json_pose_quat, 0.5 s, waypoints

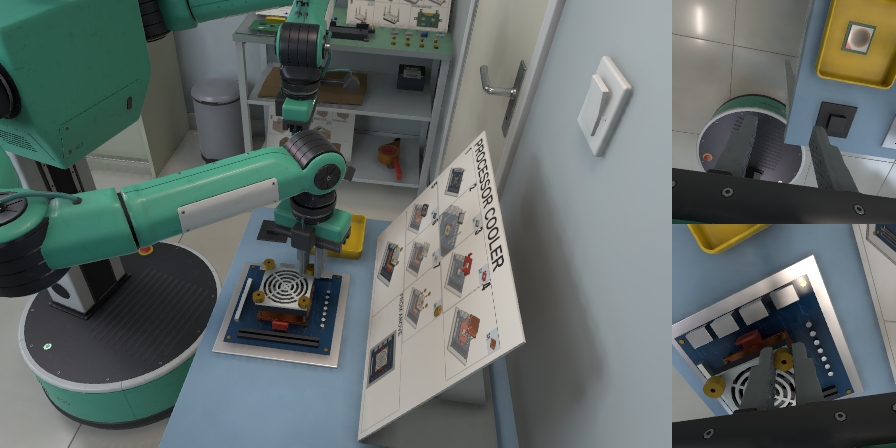R 678 -155 77, 0 -1 -100, 100 -1 0, 16. L 552 73 139, 0 -1 -100, 25 -97 1, 48. Camera 909 -685 675, -26 71 -66, 93 37 4
{"right": {"position": [0.678, -0.155, 0.077], "rotation": [0.001, 0.709, 0.705, -0.003], "gripper": 0.016}, "left": {"position": [0.552, 0.073, 0.139], "rotation": [0.006, 0.992, 0.128, -0.001], "gripper": 0.048}}

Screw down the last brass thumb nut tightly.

{"right": {"position": [0.679, -0.155, 0.078], "rotation": [0.003, 0.814, 0.581, 0.001], "gripper": 0.010}, "left": {"rotation": [0.005, 0.991, 0.132, -0.002]}}
